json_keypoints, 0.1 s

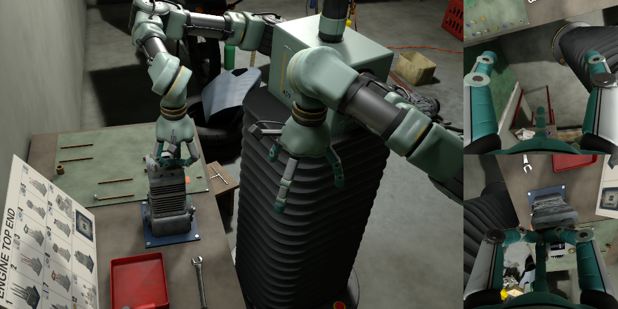R 454 -15 241, 0 0 -100, 53 -85 0, 8, tips 0 -13 132, 10 5 132, -10 6 132. L 339 302 386, 0 0 -100, 0 -100 0, 142, tips 0 82 147, 71 -41 147, -71 -41 147. Base. Camera 790 778 971, -41 -66 -63, -86 51 3
{"right": {"points": [454.1, -14.6, 360.6, 446.6, -2.9, 240.6, 461.4, -26.5, 240.6], "thumb": [0.0, -12.6, 131.6], "index": [10.1, 5.4, 132.0], "middle": [-10.2, 5.8, 131.9]}, "left": {"points": [338.7, 302.6, 506.2, 338.7, 221.2, 386.4, 338.4, 383.3, 386.0], "thumb": [0.0, 82.0, 146.6], "index": [71.1, -41.0, 146.5], "middle": [-71.1, -41.0, 146.5]}, "base": [0.0, 0.0, 0.000]}

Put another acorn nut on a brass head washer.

{"right": {"points": [453.4, -16.0, 355.3, 448.0, -7.7, 235.3, 458.6, -24.6, 235.4], "thumb": [0.0, -5.6, 127.3], "index": [0.0, 0.2, 124.9], "middle": [-0.3, 0.3, 124.8]}, "left": {"points": [338.8, 302.6, 506.1, 338.9, 221.2, 386.4, 338.5, 383.3, 385.9]}}
